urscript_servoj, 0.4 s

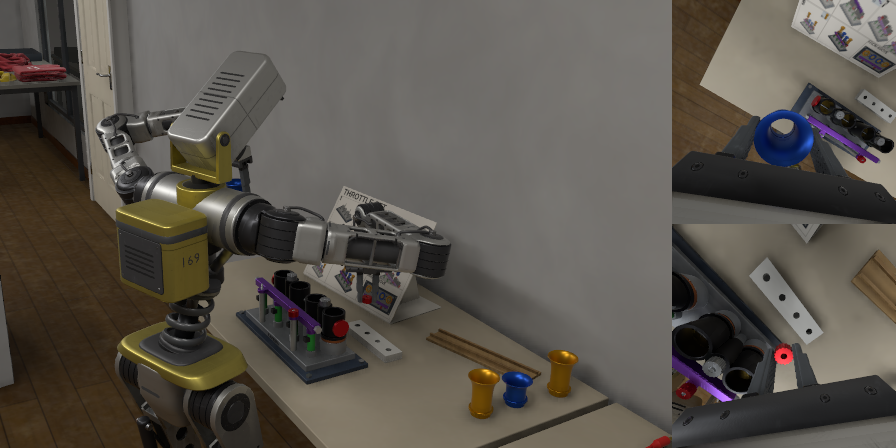R joints 76 45 -85 110 -100 89 22, 409 -168 153, 0 0 -100, 67 -74 0, 24. L joints 121 65 -97 120 -77 95 54, 384 260 351, 18 0 -98, -2 -100 0, 65. Torso joints 467. Base. Camera -974 -1186 931, 73 59 -33, 64 -77 2
servoj([1.3343, 0.7891, -1.4805, 1.9215, -1.7535, 1.5546, 0.3874]) # right
rq_move(200) # right
servoj([2.1071, 1.1361, -1.6969, 2.0922, -1.3426, 1.6624, 0.9424]) # left
rq_move(104) # left
set_torso([0.467])
set_base([0.000, 0.000, 0.0000])

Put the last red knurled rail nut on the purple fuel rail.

servoj([1.3777, 0.6898, -1.4807, 1.9502, -1.7174, 1.5902, 0.0143]) # right
rq_move(223) # right
servoj([2.1078, 1.1364, -1.6949, 2.0934, -1.3368, 1.6663, 0.9394]) # left
rq_move(126) # left
set_base([0.000, 0.000, 0.0002])
